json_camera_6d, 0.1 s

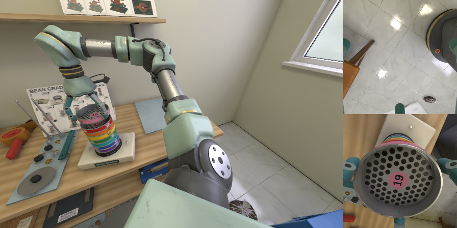R -324 -9 473, 0 80 60, 16 59 -79, 113, tips 0 -68 148, 55 31 147, -55 31 147. L -420 560 -188, 0 81 59, 5 -59 81, 142, tips 0 82 147, 71 -41 147, -71 -41 147. Base. Head -70 37. Camera 553, 0 -80 -60
{"right": {"position": [-0.324, -0.009, 0.473], "rotation": [0.987, -0.098, 0.130, 0.163, 0.591, -0.790], "gripper": 0.113, "thumb": [0.000, -0.068, 0.148], "index": [0.055, 0.031, 0.147], "middle": [-0.055, 0.031, 0.147]}, "left": {"position": [-0.420, 0.560, -0.188], "rotation": [-0.999, -0.029, 0.034, 0.045, -0.591, 0.805], "gripper": 0.142, "thumb": [0.000, 0.082, 0.147], "index": [0.071, -0.041, 0.147], "middle": [-0.071, -0.041, 0.147]}, "base": [0.000, 0.000, 0.000], "head": [-1.220, 0.639]}

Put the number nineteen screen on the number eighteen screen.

{"right": {"position": [-0.329, 0.000, 0.477], "rotation": [0.987, -0.092, 0.135, 0.163, 0.589, -0.791], "gripper": 0.099, "thumb": [0.000, -0.057, 0.149], "index": [0.038, 0.022, 0.148], "middle": [-0.039, 0.022, 0.147]}, "left": {"position": [-0.420, 0.560, -0.188], "rotation": [-0.999, -0.030, 0.034, 0.045, -0.591, 0.805], "gripper": 0.142, "thumb": [0.000, 0.082, 0.147], "index": [0.071, -0.041, 0.147], "middle": [-0.071, -0.041, 0.147]}, "base": [0.000, 0.000, 0.000], "head": [-1.218, 0.639]}
